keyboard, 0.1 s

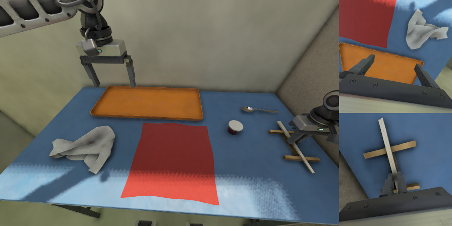R 498 441 281, 0 100 0, -100 0 8, 11. L -179 225 363, 0 100 0, -100 0 4, 110. Base. Camera 466, 0 71 70, 100 0 0

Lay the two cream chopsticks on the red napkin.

R> r7 x10
